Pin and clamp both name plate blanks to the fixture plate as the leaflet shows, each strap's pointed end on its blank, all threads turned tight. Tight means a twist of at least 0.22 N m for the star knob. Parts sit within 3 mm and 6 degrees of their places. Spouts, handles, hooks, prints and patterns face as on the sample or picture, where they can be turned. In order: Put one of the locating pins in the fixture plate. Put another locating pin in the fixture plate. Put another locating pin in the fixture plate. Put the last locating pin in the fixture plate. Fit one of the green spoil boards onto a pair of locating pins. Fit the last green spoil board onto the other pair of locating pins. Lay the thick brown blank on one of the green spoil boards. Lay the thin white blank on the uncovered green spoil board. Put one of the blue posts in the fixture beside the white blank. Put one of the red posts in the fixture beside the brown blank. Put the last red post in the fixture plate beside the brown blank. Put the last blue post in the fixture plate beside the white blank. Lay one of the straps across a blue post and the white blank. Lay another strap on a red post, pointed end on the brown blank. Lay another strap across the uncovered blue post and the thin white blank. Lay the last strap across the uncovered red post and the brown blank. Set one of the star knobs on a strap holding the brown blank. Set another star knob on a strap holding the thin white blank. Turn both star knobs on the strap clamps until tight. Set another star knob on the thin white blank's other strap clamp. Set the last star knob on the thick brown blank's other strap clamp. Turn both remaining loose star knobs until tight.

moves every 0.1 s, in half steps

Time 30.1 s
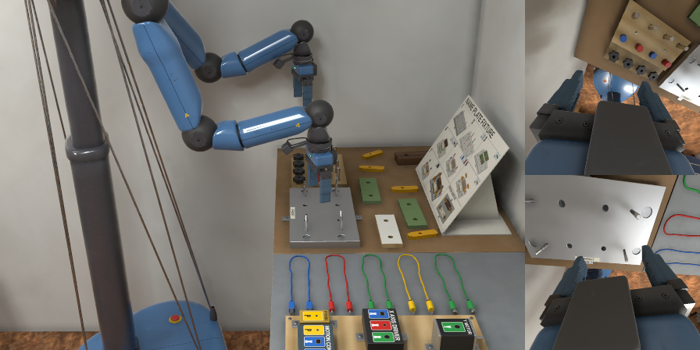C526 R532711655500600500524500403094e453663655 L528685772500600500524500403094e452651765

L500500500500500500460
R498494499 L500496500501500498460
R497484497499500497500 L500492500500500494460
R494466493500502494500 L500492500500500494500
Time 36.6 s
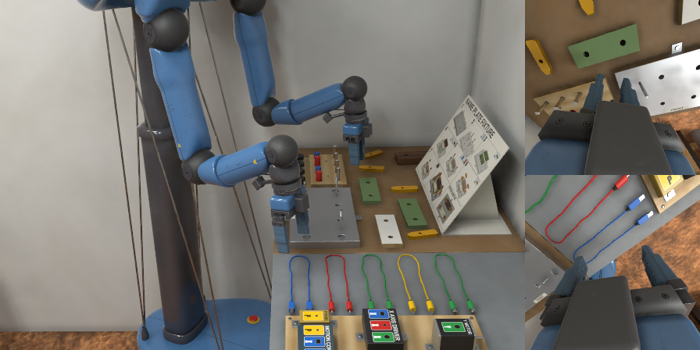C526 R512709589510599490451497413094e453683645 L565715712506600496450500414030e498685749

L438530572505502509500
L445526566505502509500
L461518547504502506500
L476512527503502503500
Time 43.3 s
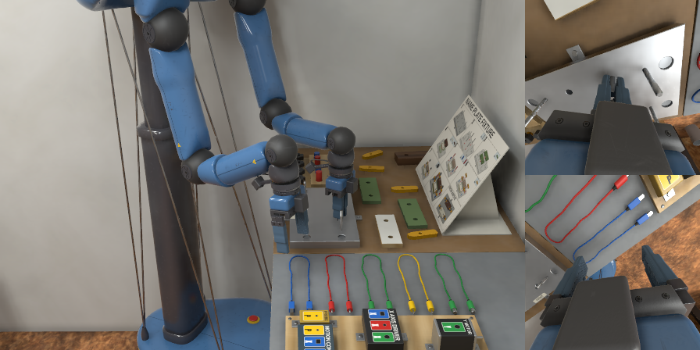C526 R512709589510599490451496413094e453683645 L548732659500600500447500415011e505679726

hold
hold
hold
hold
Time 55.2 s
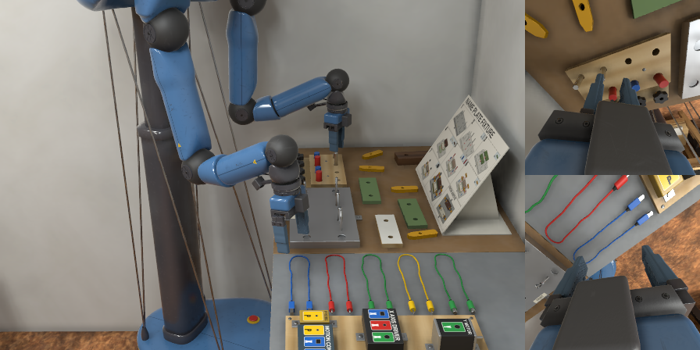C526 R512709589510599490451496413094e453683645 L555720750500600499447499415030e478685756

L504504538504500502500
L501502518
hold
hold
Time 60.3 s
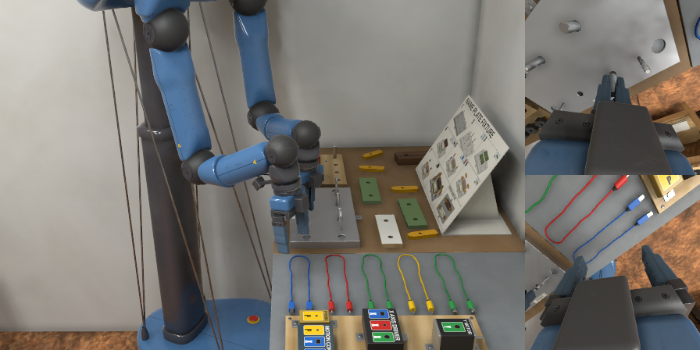C526 R512710589510599490451496413094e453683645 L524727660500600500427500432011e495682733

L499510502
L500508500
L500508500
L500510500
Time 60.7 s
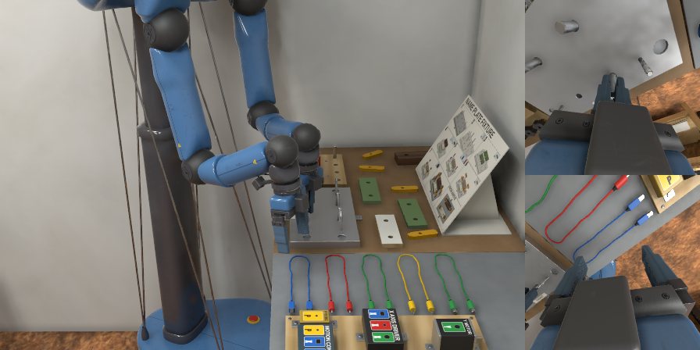C526 R512709589510599490451496413094e453683645 L524730660500600500427500432011e495682734

L500510500
L500512500
L500512500
L500514500
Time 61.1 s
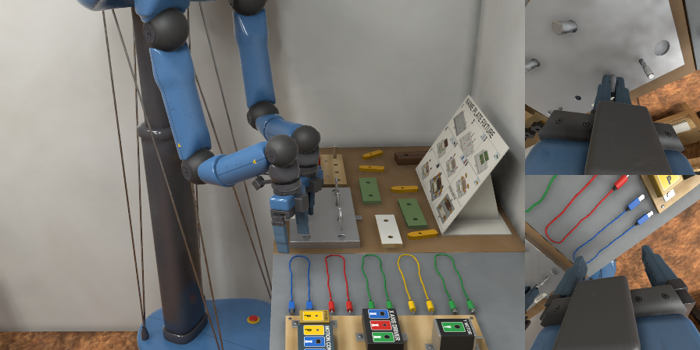C526 R512709589510599490451496413094e453683645 L524731660500600500427500432011e495682734

L500518500
L499518502
L499516502
L499514502
hold
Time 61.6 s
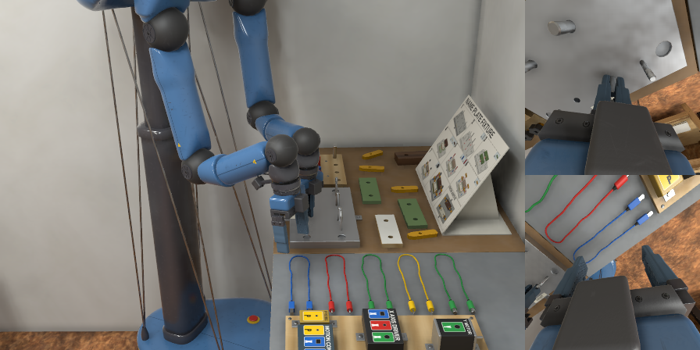C526 R512709589510599490451496413094e453683645 L524732660500600500427500432011e495682734

hold
L500508500502500501513
L500504500
hold
L499502502
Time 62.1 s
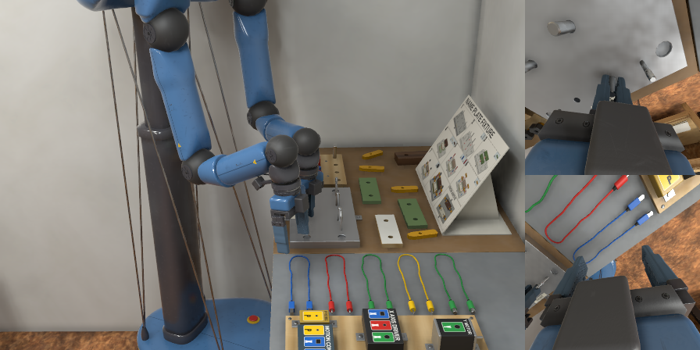C526 R512710589510599490451496413094e453683645 L524733660500600501427500432020e495683734

hold
L500498500
hold
hold
hold
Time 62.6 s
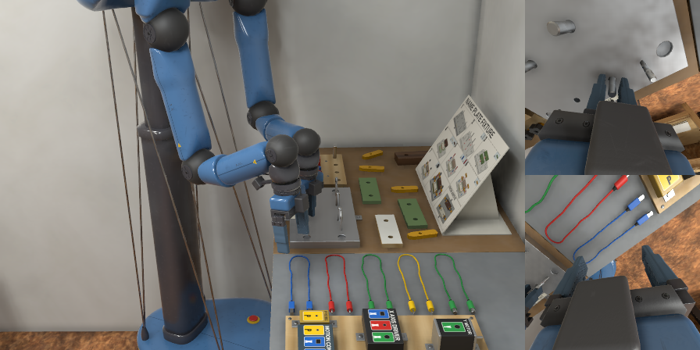C526 R512709589510599490451496413094e453683645 L524733660500600501427500432024e495683734

L500488500
L500472500
L499458502
L501452507500500500506
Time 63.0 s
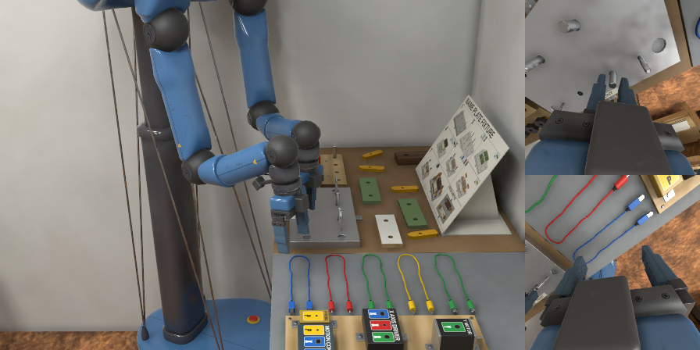C526 R512709589510599490451496413094e453683645 L524726660500600500427500432024e495682733

L507460525
L514472549
L521484576
L527492593
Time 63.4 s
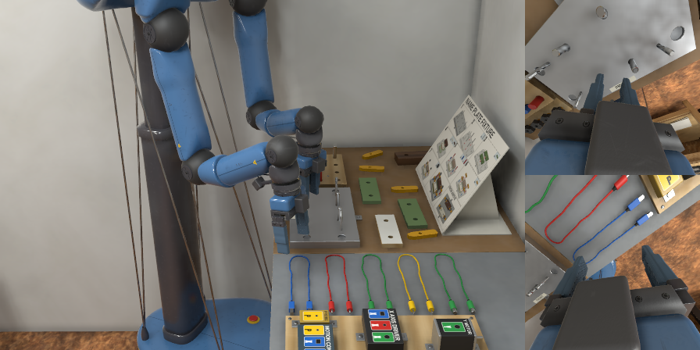C526 R512710589510599490451497413094e453683645 L528720673500600500427500432030e494684740

L530496601
L530498601500500500500
L530500601
L530502601
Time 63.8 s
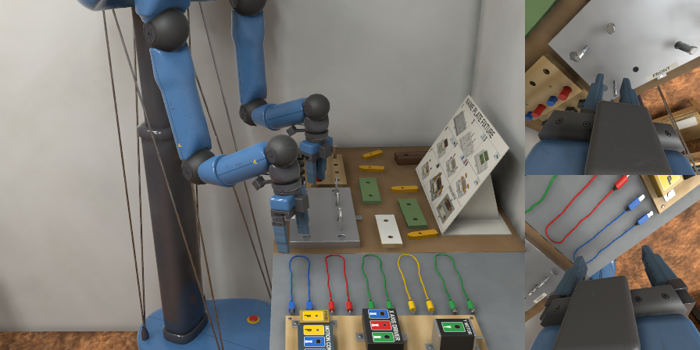C526 R512709589510599490451497413094e453683645 L534720695499600500427499432030e488685753

L530500601
L530500601
L532500602
L532500602
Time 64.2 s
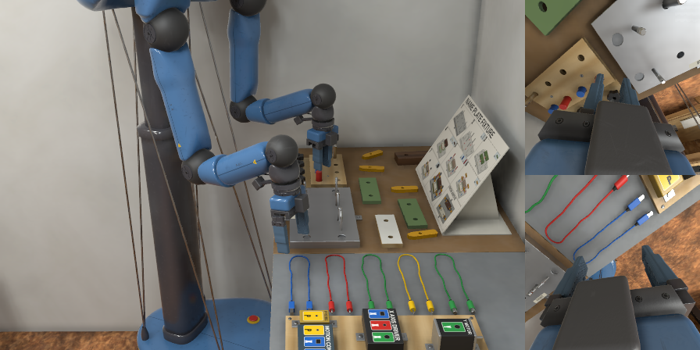C526 R512709589510599490451497413094e453683645 L541720717499600499427499432030e479685761

L530500601
L530502601
L532502602
L532500602
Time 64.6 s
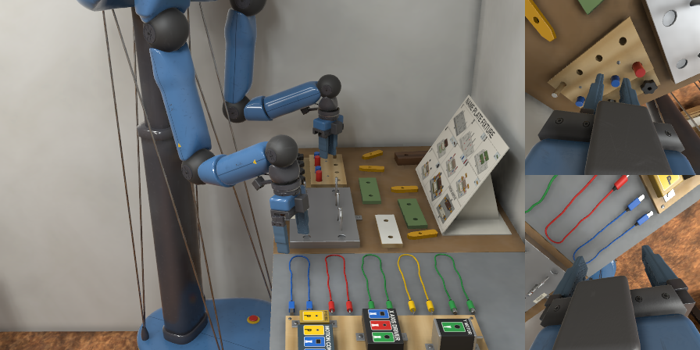C526 R512709589510599490451497413094e453683645 L547720740499600499427499432030e473685759

L532500602
L532500602
L531500597
L529500588
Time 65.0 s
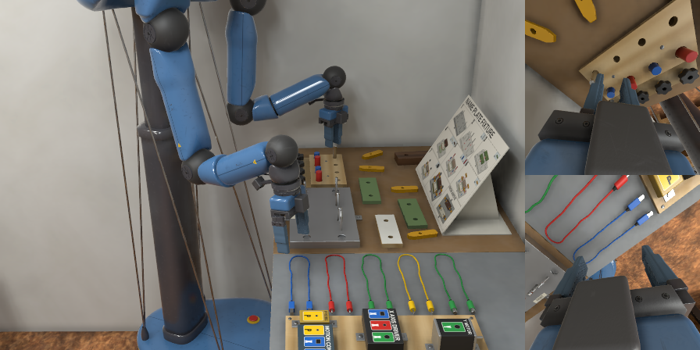C526 R512709589510599490451497413094e453683645 L553720761500600499427499432030e477685755

L521500565
L514500540
L508500518
L502500505
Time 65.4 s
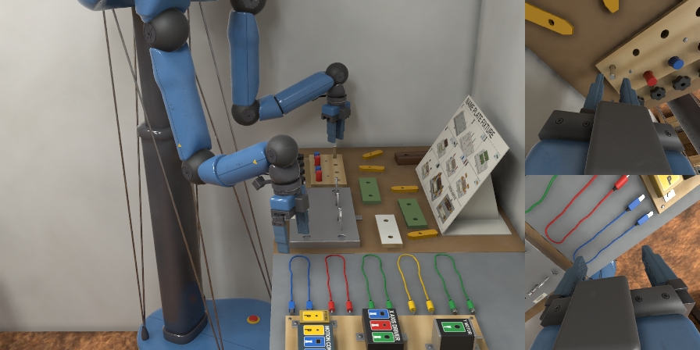C526 R512709589510599490451496413094e453683645 L556720768500600500427500432030e481685754

hold
hold
L499512502
L499528502498500499500
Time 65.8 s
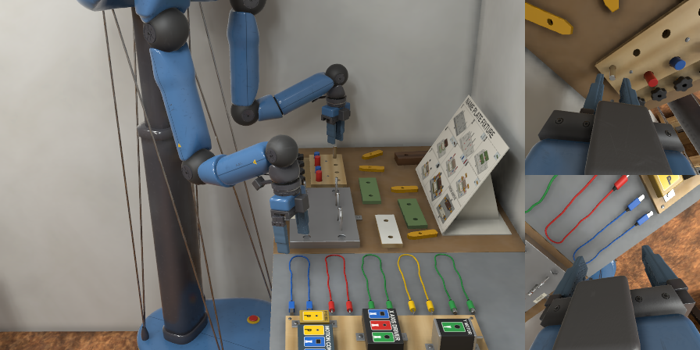C526 R512709589510599490451496413094e453683645 L555722768500600500427500432030e480685754

L499544502
L498552499
L498542499
L500526500
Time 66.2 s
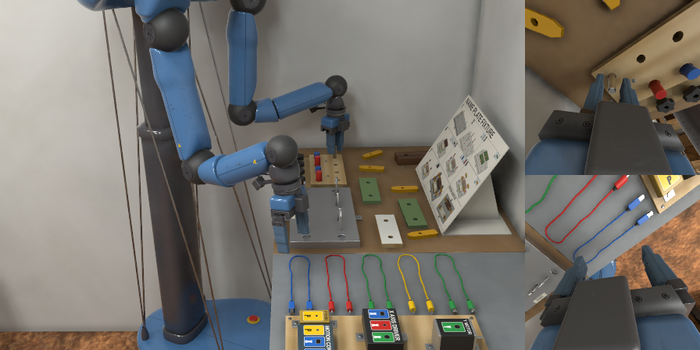C526 R512709589510599490451496413094e453683645 L555731768500600499427499432030e478685754

L500512500
hold
hold
L500498500501500498470
